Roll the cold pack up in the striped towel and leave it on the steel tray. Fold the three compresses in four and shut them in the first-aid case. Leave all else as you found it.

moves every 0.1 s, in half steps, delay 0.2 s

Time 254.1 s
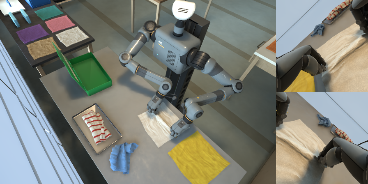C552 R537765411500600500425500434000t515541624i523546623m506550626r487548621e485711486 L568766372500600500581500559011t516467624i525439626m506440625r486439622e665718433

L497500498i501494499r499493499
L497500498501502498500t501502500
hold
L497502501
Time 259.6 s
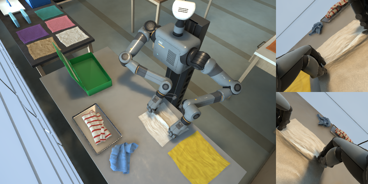C552 R537765411500600500425500434000t515541624i523546623m506550626r487548621e485711486 L567771372501600500581499558004t516468625i524445625m506449625r487449621e663720431

L501508498t501495499m500501499
Lt502482494i499509496m500505497
Lt504470488i499515493m500509495
Lt505462482i499518491m500511494
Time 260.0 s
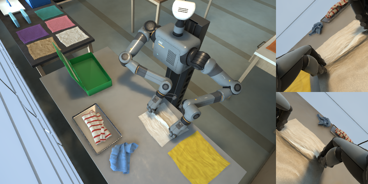C552 R537765411500600500425500434000t515541624i523546623m506550626r487548621e485711486 L567771372501600500581499558000t516466625i524450625m506451625r487452621e663720431

hold
hold
L500508500
hold
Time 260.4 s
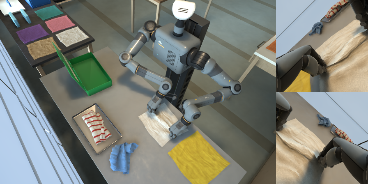C552 R537765411500600500425500434000t515541624i523546623m506550626r487548621e485711486 L567771372501600500581499558000t516464624i524451624m506453624r487452621e663720431

L500510500
hold
L500508500
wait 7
L500510500
hold
L500508500
hold
hold
hold
hold
R498498499 L500506500
R498494499 L500502500
R498486499 L501494498
